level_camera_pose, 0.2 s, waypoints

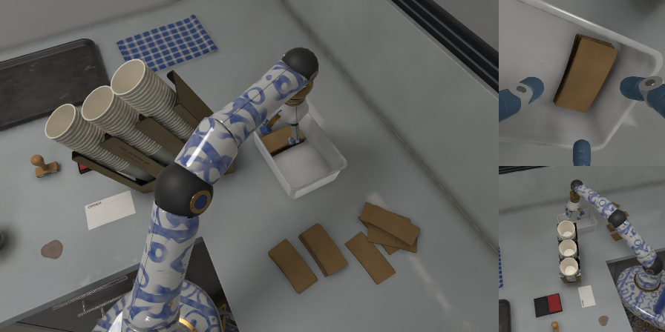R 75 701 546, -4 98 19, -32 -20 93, 75, tips 0 -46 147, 40 23 147, -39 23 147. Base. Camera 831, -2 86 52, 100 3 0
R519675387496598519468480593075t500500500i500500500m500500500 B500500500

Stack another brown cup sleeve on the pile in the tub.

R517674369497599515495485599076
